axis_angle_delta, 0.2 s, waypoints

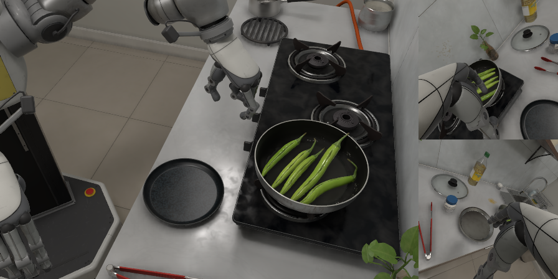R 646 78 280, 0 0 -100, 100 0 0, 104, tips 9 -10 133, 25 112 135, 7 113 135, -11 113 131. L 546 495 287, -9 -5 -99, -90 -41 10, 35, tips 14 -16 125, 16 -86 127, 7 -47 80, -11 -43 71. Camera 1049 176 835, -59 32 -74, 47 88 1

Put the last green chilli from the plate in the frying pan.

right position: 0.1 0.0 -0.1
left position: -3.2 -2.6 1.7; rotation: 0.46 -0.89 0.00 5.3; gripper: 5.0; thumb: -0.2 1.0 0.7; index: 0.0 -1.0 0.8; middle: 0.0 0.0 0.0; ring: 0.0 0.0 0.0
